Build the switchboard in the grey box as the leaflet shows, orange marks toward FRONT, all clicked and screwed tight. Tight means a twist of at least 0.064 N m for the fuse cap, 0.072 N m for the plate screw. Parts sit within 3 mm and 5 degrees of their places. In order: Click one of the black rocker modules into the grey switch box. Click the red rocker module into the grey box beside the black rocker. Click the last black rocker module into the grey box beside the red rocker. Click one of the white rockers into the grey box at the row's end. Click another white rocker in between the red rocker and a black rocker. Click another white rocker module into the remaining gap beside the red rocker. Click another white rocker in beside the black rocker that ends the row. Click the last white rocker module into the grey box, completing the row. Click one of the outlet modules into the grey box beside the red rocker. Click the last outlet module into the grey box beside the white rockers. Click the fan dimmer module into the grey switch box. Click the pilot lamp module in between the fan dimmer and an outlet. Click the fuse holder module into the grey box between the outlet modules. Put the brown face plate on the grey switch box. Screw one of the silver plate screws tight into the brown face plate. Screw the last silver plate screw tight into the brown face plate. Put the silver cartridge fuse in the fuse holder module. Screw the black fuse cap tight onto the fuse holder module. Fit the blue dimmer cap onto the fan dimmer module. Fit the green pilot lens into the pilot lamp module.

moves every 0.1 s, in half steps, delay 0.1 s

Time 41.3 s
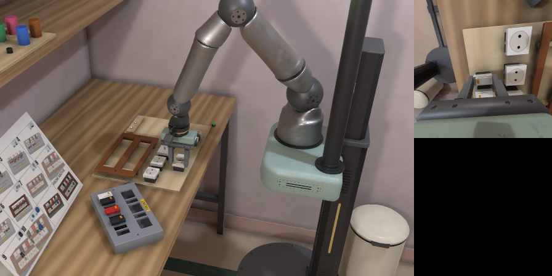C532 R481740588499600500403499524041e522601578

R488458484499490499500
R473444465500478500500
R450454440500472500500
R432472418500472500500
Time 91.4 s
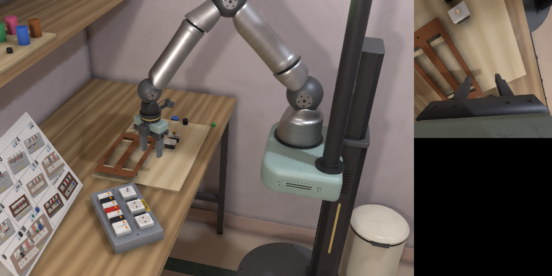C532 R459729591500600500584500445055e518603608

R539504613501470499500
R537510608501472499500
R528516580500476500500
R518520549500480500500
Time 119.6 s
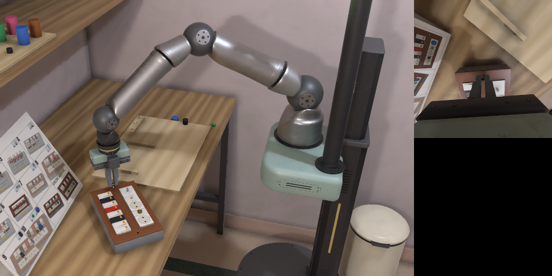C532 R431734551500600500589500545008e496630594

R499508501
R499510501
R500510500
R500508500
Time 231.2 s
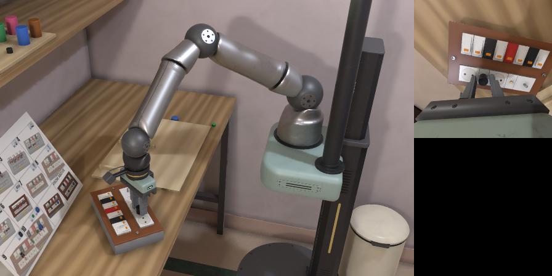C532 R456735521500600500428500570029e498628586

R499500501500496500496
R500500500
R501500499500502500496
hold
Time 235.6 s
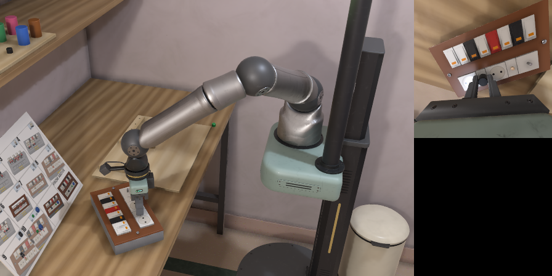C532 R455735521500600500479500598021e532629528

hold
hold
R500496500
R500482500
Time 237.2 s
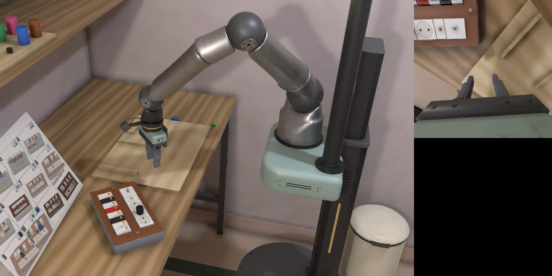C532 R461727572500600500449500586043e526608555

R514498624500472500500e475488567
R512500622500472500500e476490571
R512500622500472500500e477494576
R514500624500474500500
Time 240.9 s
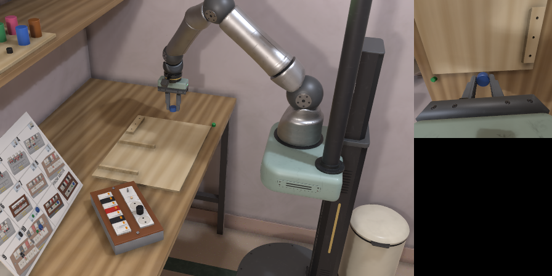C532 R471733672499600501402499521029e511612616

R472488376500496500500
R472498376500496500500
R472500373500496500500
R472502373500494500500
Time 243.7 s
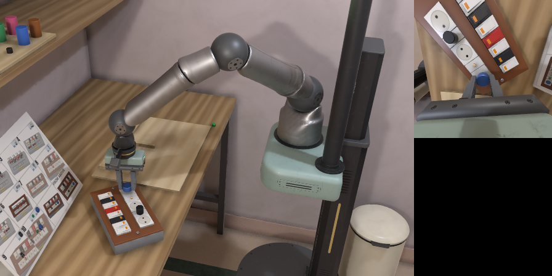C532 R443733545500600501400500505029e516622550

R500526500
R500526500
hold
hold
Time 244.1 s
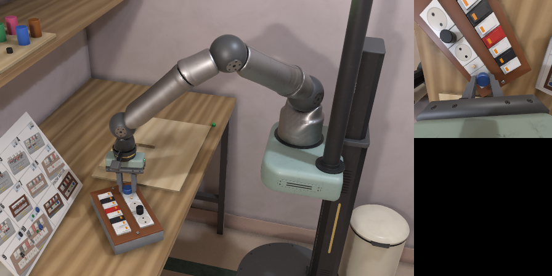C532 R443736546500600500400500505029e515623550

R500514500
R500504500500500500510
R500502500
R500496500
R500480500
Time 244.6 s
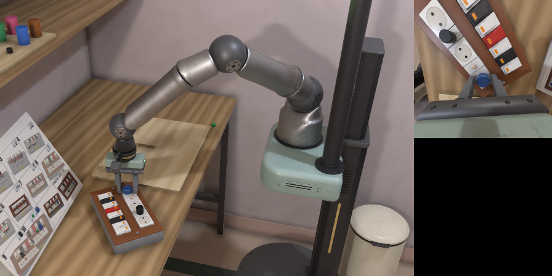C532 R443736546500600500400500505039e515623550

R501466504
R515464527
R532472558
R546480585500498500500
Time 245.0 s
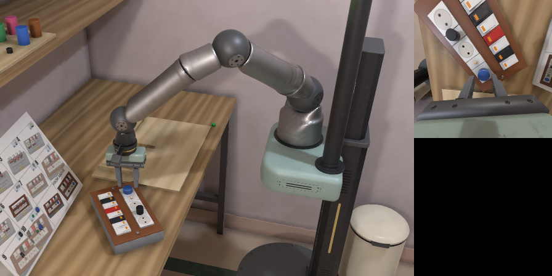C532 R445731548500600500400500505039e518618551

R556490601501498499491
R560496606501498499500
R558500604
R557500606500498500500
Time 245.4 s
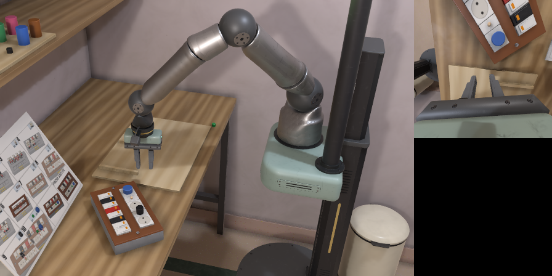C532 R456728569500600501400500504030e522607562

R558500607
R560500606500498500500
R560500606
R558500607501498499500
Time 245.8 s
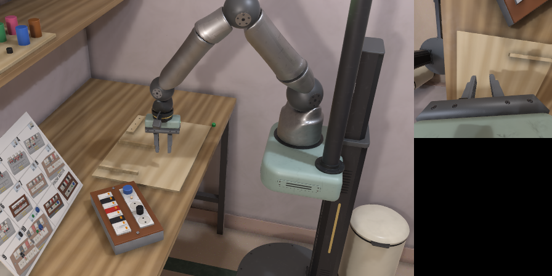C532 R469728592499600500400499503030e525600575

R558500607501496499500
R560500606
R560500606500498500500
R558500607
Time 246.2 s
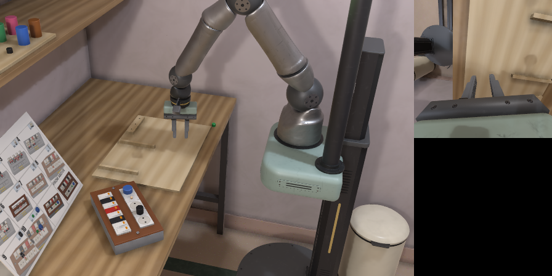C532 R483728616500600500400500500030e528595589

R558500607500498500500e506496557
R557500606e506498557
R558502604500498497500
R560506606
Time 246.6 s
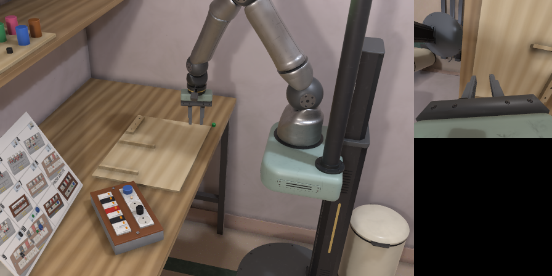C532 R495728640499600500400499499030e530594603

R558514604500498500500
R552534594
R542552578501498499500
R525556545501498499500
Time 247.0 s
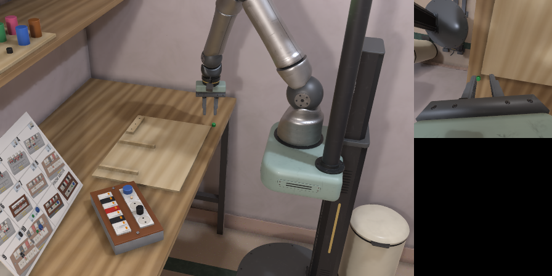C532 R507730660500600500400500498030e530596619

R509546519
R503526506
hold
hold
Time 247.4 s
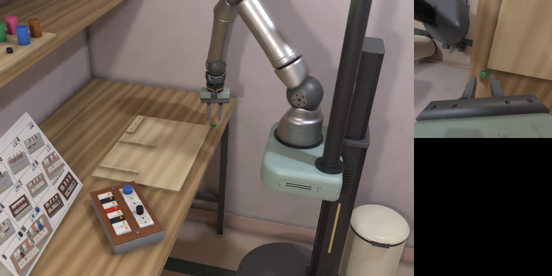C532 R512741668500600500400500497030e527603629

hold
R500512500
R500526500
R499530499
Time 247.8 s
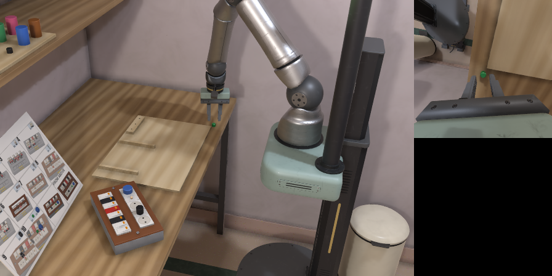C532 R512742668500600500400500497030e526603630

R499526499
R500516500
R500506500499500501471
hold
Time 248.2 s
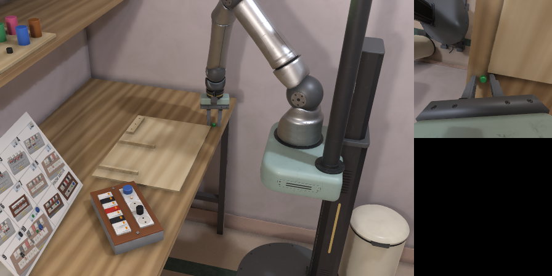C532 R512748668500600500400500497030e524607633

hold
hold
R500498500
R500488500
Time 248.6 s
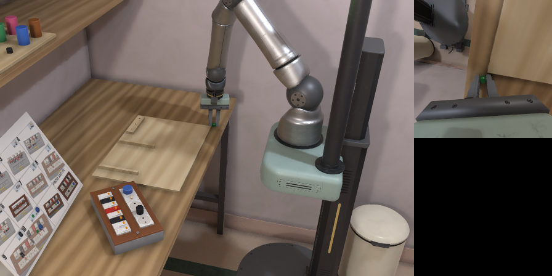C532 R511748668500600500400500497015e525606634

R499472499
R496446493500498500500
R491422481
R478416452501496499500
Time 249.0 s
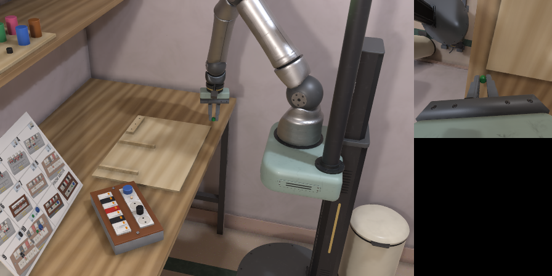C532 R511739667499600500400499496015e527602629

R463426422501496499500
R452454398499496499500
R445478387499496499500
R441494383500496500500
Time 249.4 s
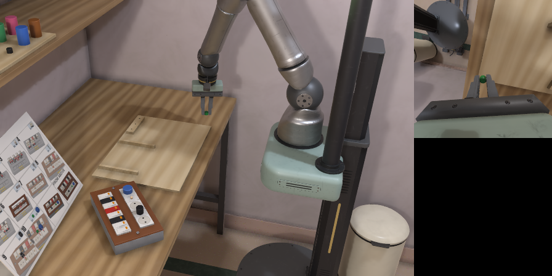C532 R502725649500600500400500493015e533592610

R442500382500496500500
R444500383500494500500
R442500382499494501500
R442500382499496501500
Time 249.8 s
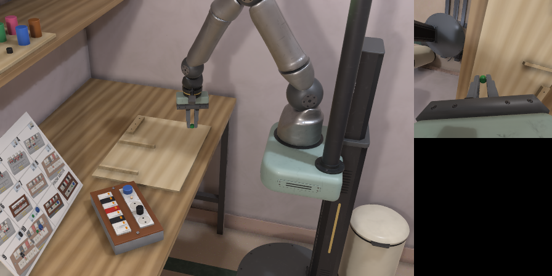C532 R489725623500600501401500489015e532592595

R444502383500496500500
R444502383500496500500
R442500382499496501500
R442500382499496501500
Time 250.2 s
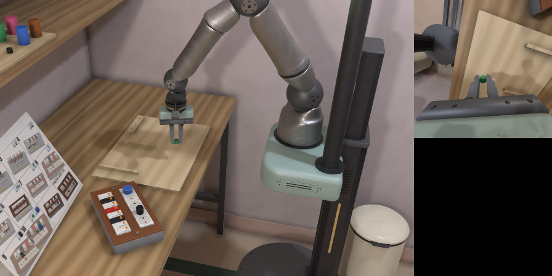C532 R477725597500600501401500487015e530595581

R444500383500494500500
R444500383
R444500383499496501500e485536437
R442500382499496501500
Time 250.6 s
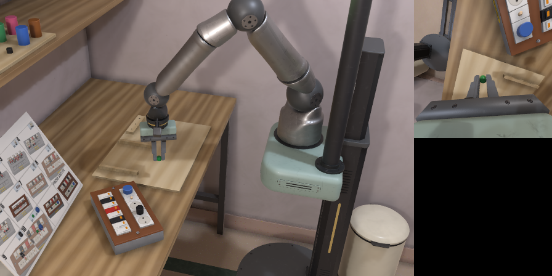C532 R464725571500600501401500483015e527600568

R442502385500496500500
R445512387500496500500
R450522396
R466532428499498501500
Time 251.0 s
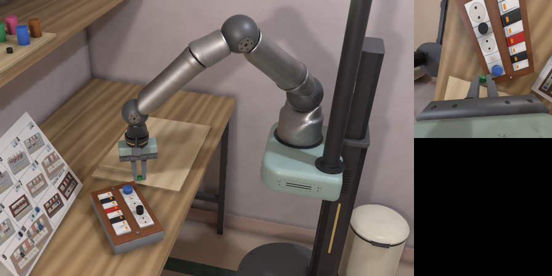C532 R451727545500600501402501480015e523611554

R482536462
R491524487499498501500
hold
hold
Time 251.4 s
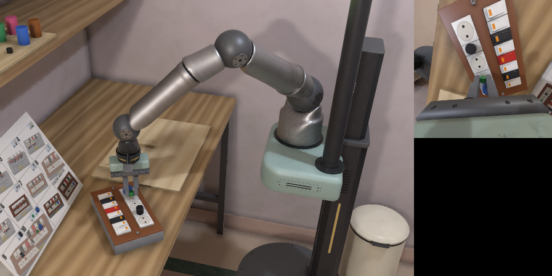C532 R448733537500600500402500479015e519619549

hold
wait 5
R500504500
R500508500
R500510500
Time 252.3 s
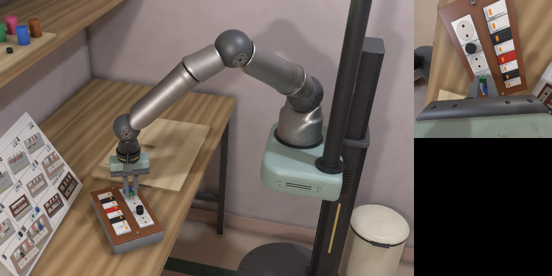C532 R448733538500600500402500479015e519619549

R500510500
R500512500
R500514500
R500520500
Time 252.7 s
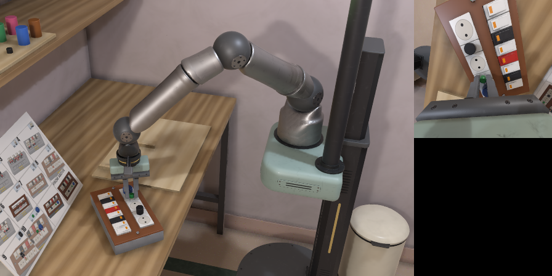C532 R447735538500600500402500479015e518620549

R501524501
R501526501
hold
hold
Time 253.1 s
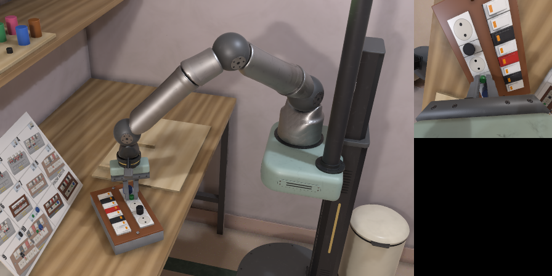C532 R447736537499600500402499479015e517621549

R501512501
R501504501501500499510
R501502501501500499509
R500494500
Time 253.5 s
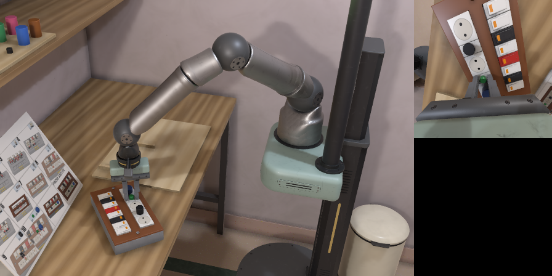C532 R447736537500600500402500479020e517621549

R500474500
R503452500
R517434506
R529420514
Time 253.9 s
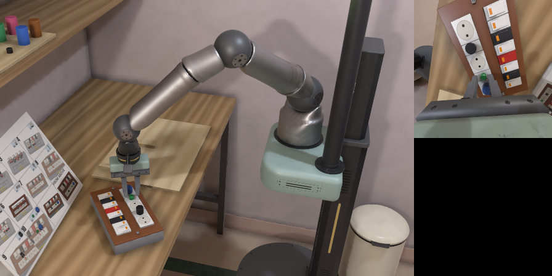C532 R448733538500600501402500479024e519618550

R539406518
R543400520500500500540
R536418516500500500540
R524446511500500500540
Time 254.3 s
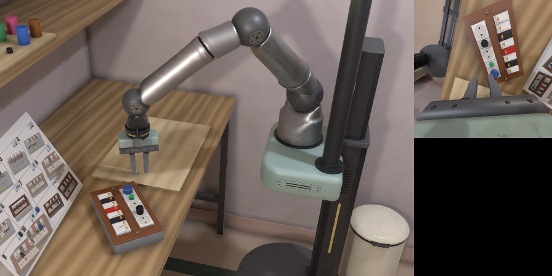C532 R456712541499600500402500479029e531604555

R513474505500500497540
R504492502501500499540
R500500500500500500511
hold
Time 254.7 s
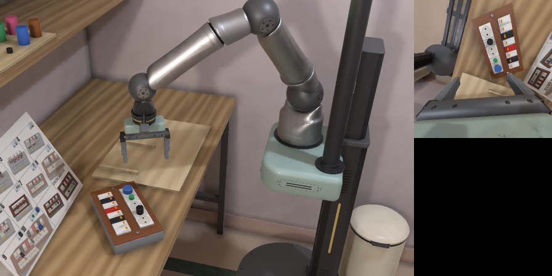C532 R459704543500600500402500479109e536599558

hold
hold
hold
hold
R490512490500498500460
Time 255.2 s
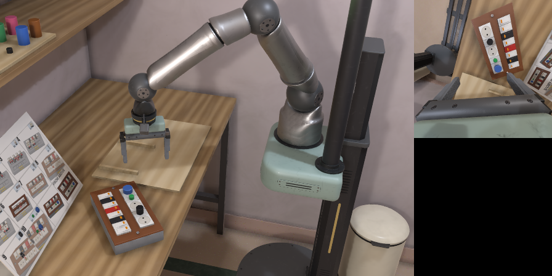C532 R459704543500600500402500479110e536599558

R478526477500494500460
R465542462500490500460
R457554453500486500460
R451562444500480500460
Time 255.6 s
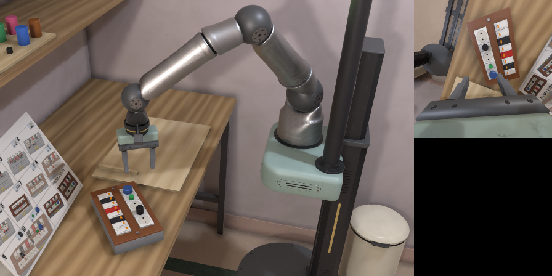C532 R453711537500600500404500474050e531604555

R447566440500478500465
R447562443500480500500
R452558449499482501500
R465544462499488501500
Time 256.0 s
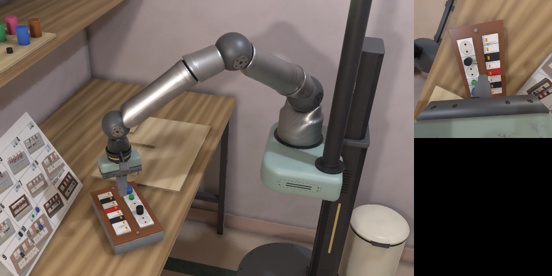C532 R442725524501600501409501459000e519620548

R477528475499494501500
R488512487
R496504496
hold
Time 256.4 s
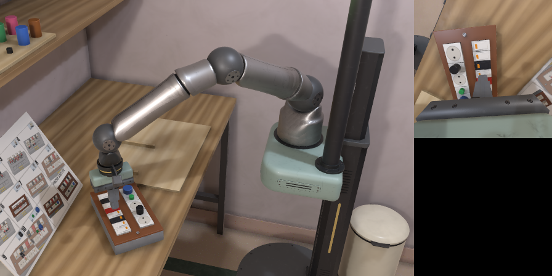C532 R438730519500600500411500455000e514630545

hold
R500510500
R500522500501498501500
R499526499
R499524499
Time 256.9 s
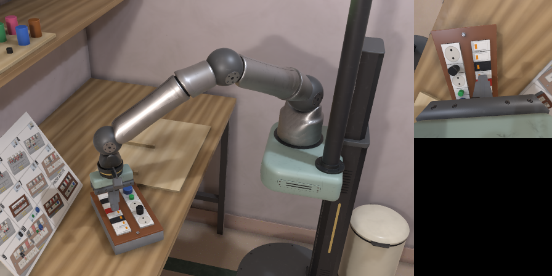C532 R438733519500600500411500455000e513631545

R500528500
R500530500
R500526500
hold
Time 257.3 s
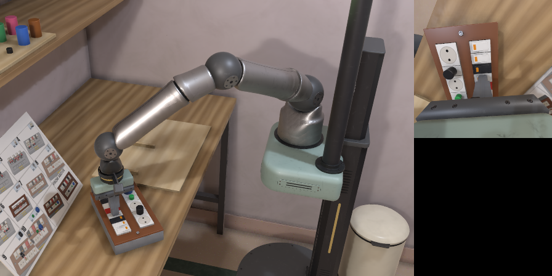C532 R438736519499600500411499454000e512633544

hold
R500510500e503506494
R500494500e507496496
R500470500e510484502
R503446500e514470506
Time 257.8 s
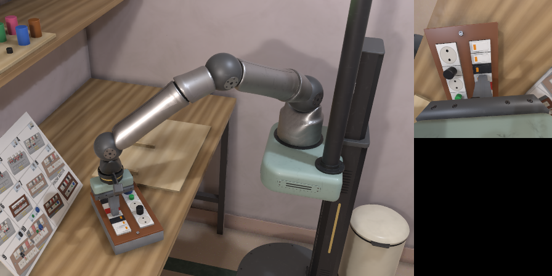C532 R438736519500600501411500454000e513633544

R515432508e525450509
R529420517e538434514
R539406521
R542400521500500500540
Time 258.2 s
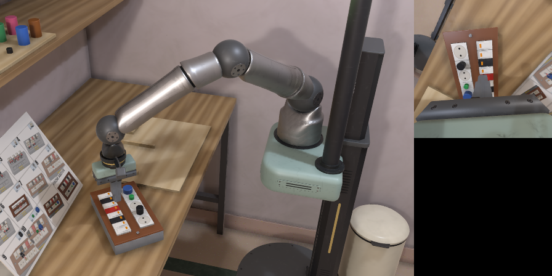C532 R441722521499600500411499454000e518623546

R535418517499500499540
R524444514500500497540
R510474507501500499540
R504492502500500500540
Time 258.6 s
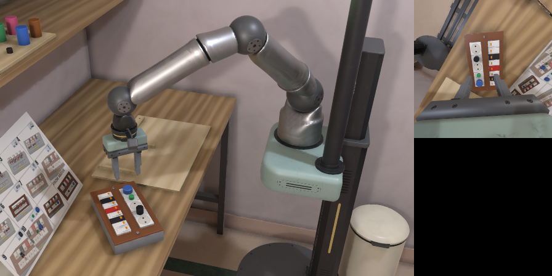C532 R448704525500600500411500454050e527610551

R500500500500500500531
R500500500
hold
hold
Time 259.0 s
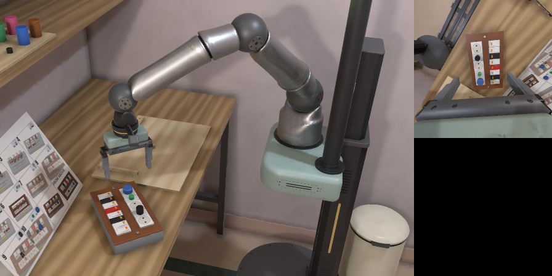C532 R449703525499600500411499454110e528609551

hold
R500518508500500500460
R498540518500500500460
R496564528500500500460
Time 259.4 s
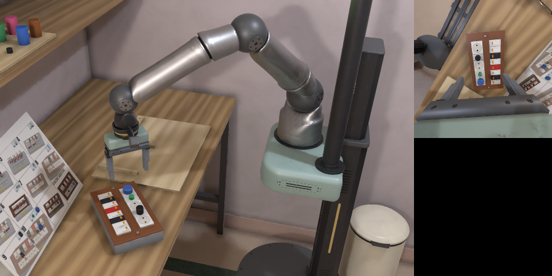C532 R449704526499600500411499454089e528609551

R494580535
R496588539
R497584538
R497566530500502500500
